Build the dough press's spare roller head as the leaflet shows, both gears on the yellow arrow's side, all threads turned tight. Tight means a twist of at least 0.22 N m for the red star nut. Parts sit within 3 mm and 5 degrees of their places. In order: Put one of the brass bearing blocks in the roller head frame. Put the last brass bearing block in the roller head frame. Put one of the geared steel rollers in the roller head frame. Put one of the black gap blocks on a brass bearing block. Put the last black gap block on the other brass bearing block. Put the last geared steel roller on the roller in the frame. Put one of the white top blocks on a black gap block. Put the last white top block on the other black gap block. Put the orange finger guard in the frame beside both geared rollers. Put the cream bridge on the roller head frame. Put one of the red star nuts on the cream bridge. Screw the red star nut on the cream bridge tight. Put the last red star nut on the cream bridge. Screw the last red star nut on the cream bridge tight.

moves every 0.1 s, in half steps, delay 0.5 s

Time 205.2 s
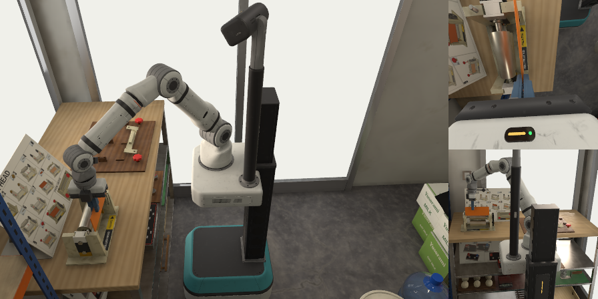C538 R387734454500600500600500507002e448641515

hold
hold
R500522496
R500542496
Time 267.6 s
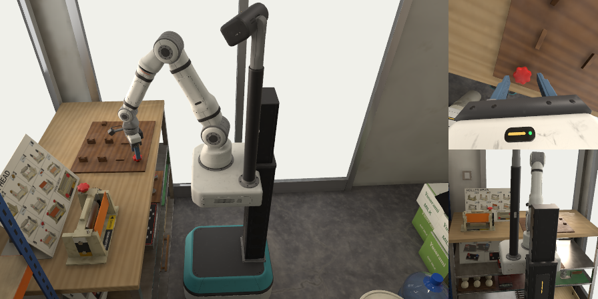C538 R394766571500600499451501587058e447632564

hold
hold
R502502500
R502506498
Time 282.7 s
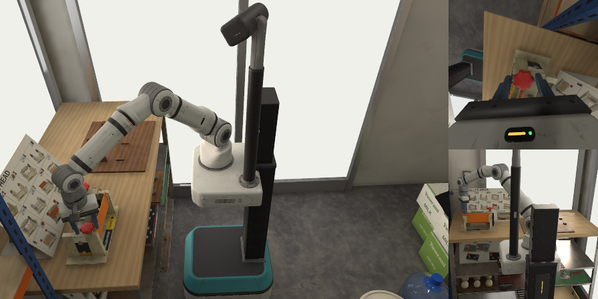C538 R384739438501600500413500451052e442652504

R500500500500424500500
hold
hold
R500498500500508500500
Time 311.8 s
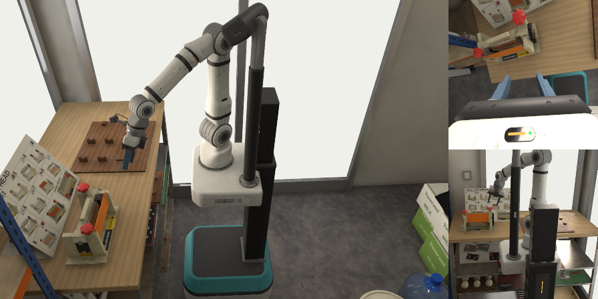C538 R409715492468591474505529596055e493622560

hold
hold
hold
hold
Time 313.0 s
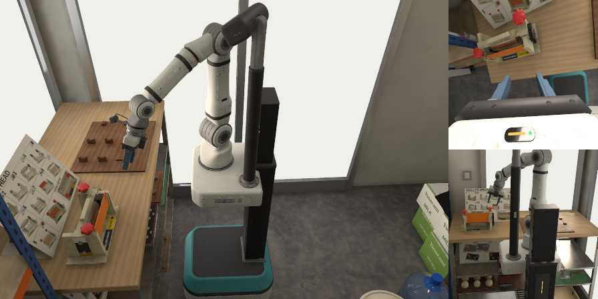C538 R409715492468591474505529596055e493622560

hold
hold
hold
hold
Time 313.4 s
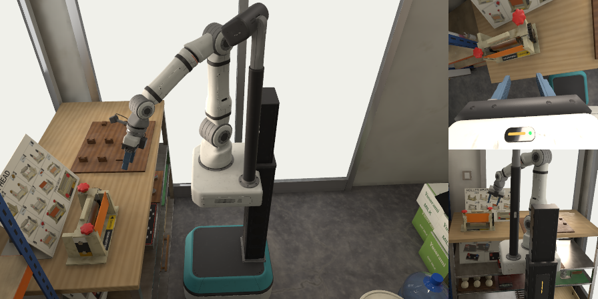C538 R409715492468591474505529596055e493622560

hold
hold
hold
hold
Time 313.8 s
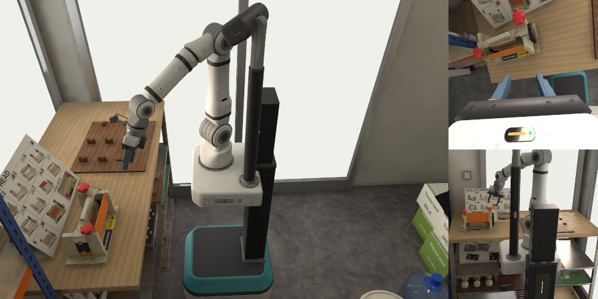C538 R409715492468591474505529596055e493622560

hold
hold
hold
hold
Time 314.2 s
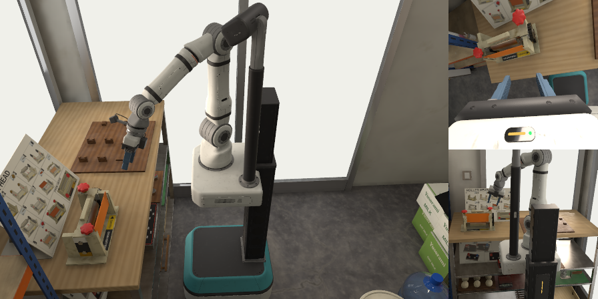C538 R409715492468591474505529596055e493622560

hold
hold
hold
hold
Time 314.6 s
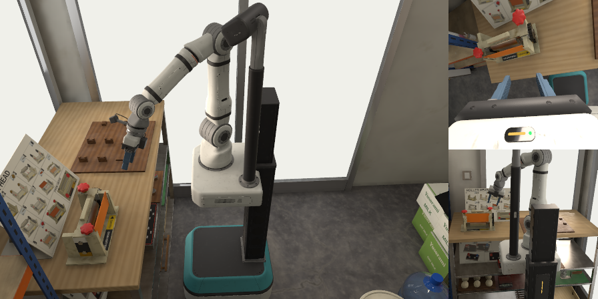C538 R409715492468591474505529596055e493622560

hold
hold
hold
hold
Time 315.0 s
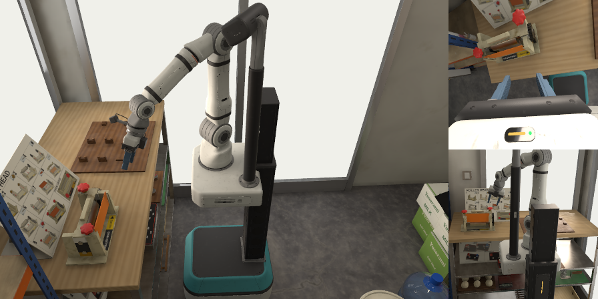C538 R409715492468591474505529596055e493622560

hold
hold
hold
hold
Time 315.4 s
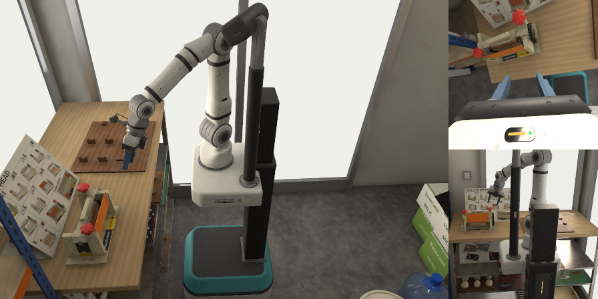C538 R409715492468591474505529596055e493622560

hold
hold
hold
hold
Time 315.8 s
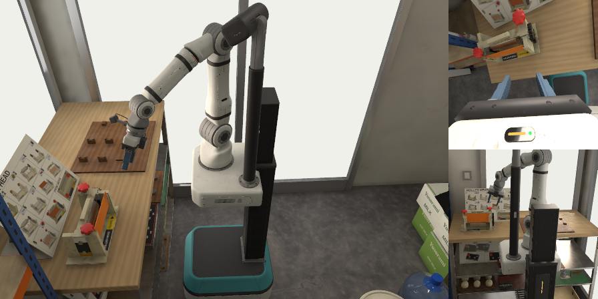C538 R409715492468591474505529596055e493622560

hold
hold
hold
hold
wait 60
done
